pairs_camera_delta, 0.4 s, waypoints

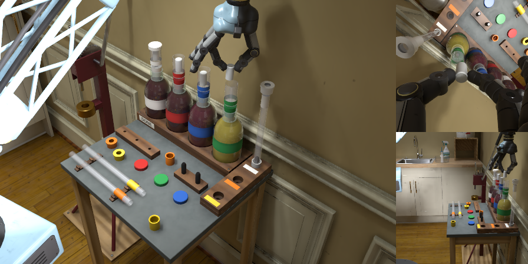R 89 -185 1125, -5 77 64, -100 -9 3, 17, tips 0 -22 175, 30 97 175, 0 18 177, -30 105 172. Camera 935, 1 -77 -63

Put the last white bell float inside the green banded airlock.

position x=+7 y=+5 z=+12 rotation rx=+0.0 ry=-0.3 rz=-0.3 grip=-15 thumb thumb_x=+0 thumb_y=+6 thumb_z=-2 index index_x=+0 index_y=-2 index_z=+1 middle middle_x=+0 middle_y=-9 middle_z=-3 ring ring_x=+0 ring_y=+3 ring_z=-2
